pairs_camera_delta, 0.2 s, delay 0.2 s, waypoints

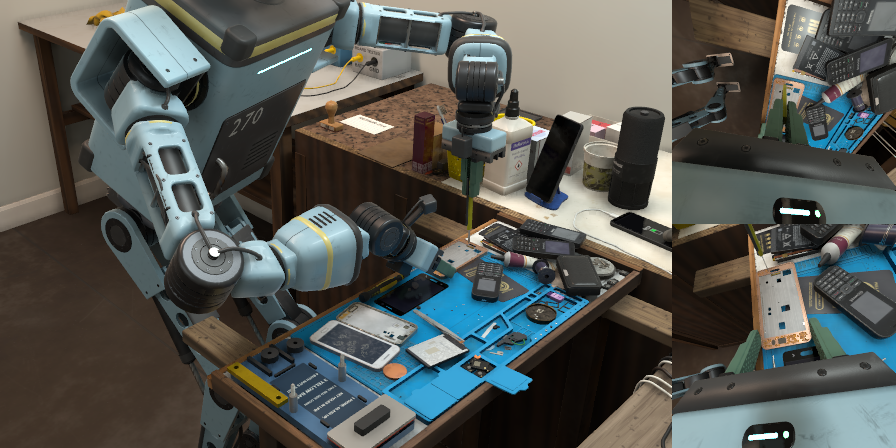R 177 72 1463, 55 31 78, 70 34 -63, 67. L 253 -66 1499, 2 89 45, 70 31 -65, 6. Base. Camera 1535, 0 -88 -47

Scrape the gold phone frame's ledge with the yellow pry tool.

R: position x=+1 y=+1 z=+1 rotation rx=-0.2 ry=-0.1 rz=+0.3 grip=-10 | L: position x=-12 y=+0 z=+15 rotation rx=+1.2 ry=-0.9 rz=+1.1 grip=-6 | base forward=+0 left=+0 turn_left=+0.0
